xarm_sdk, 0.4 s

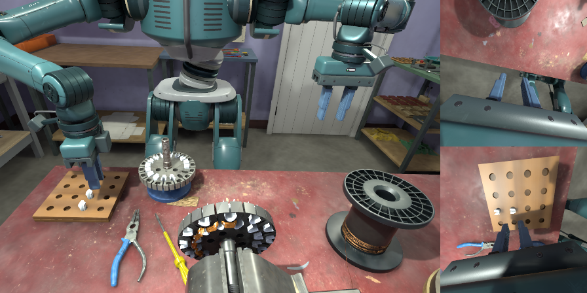R 422 -178 69, 1 0 -100, -99 -16 -1, 20. L 332 340 206, -1 1 -100, 0 -100 -1, 33. Base. Camera 844 77 432, -85 3 -53, 0 100 4
right.set_servo_cartesian([421.7, -178.4, 69.3, -179.7, 0.2, -80.9])
right.set_gripper_position(153)
left.set_servo_cartesian([332.0, 340.3, 206.2, -179.5, 0.5, -0.1])
left.set_gripper_position(255)
base.move(0.0, 0.0, 0.0)

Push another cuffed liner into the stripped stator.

right.set_servo_cartesian([421.2, -201.4, 59.6, -180.1, -0.1, -88.9])
left.set_servo_cartesian([332.1, 340.5, 205.9, -179.5, 0.6, -0.1])
base.move(-0.1, 0.1, 0.0)
